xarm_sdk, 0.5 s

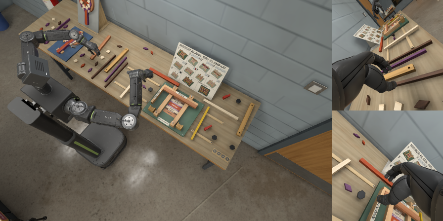R 537 -346 215, 3 0 -100, 100 -1 3, 46, tips 13 10 104, 20 69 105, 6 69 105, -8 34 56, -18 33 50. L 519 168 144, 2 -14 -99, -30 94 -14, 29, tips 13 -18 104, 20 -60 105, 5 -61 106, -8 -34 56, -17 -33 50. Base. Camera 0 -879 1355, 32 22 -92, 56 -83 0
right.set_servo_cartesian([537.2, -346.0, 214.9, 178.1, 0.1, 89.6])
right.set_gripper_position(482)
right.move_thumb(12.6, 10.5, 104.4)
right.move_index(20.4, 68.7, 105.1)
right.move_middle(5.7, 68.9, 104.9)
right.move_ring(-7.9, 33.9, 55.7)
right.move_little(-18.2, 33.2, 50.1)
left.set_servo_cartesian([519.3, 167.8, 144.4, -171.9, -1.4, -162.7])
left.set_gripper_position(310)
left.move_thumb(12.7, -18.4, 104.2)
left.move_index(19.8, -60.2, 105.4)
left.move_middle(5.2, -60.7, 105.5)
left.move_ring(-8.2, -33.6, 55.8)
left.move_little(-17.4, -33.0, 49.6)
base.move(0.0, 0.0, 0.0)

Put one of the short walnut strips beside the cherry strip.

right.set_servo_cartesian([522.3, -291.3, 230.6, 180.3, -0.3, 90.1])
right.set_gripper_position(481)
right.move_thumb(12.7, 10.9, 104.4)
right.move_index(20.3, 68.8, 105.1)
right.move_ring(-8.0, 34.4, 55.4)
right.move_little(-18.3, 33.5, 49.6)
left.set_servo_cartesian([519.0, 137.1, 76.2, -169.8, -0.1, -181.1])
left.move_thumb(12.8, -18.2, 104.2)
left.move_index(19.8, -60.4, 105.4)
left.move_middle(5.2, -60.2, 104.9)
left.move_ring(-7.6, -33.7, 55.4)
left.move_little(-17.2, -33.0, 49.5)
base.move(0.0, 0.1, 0.0)
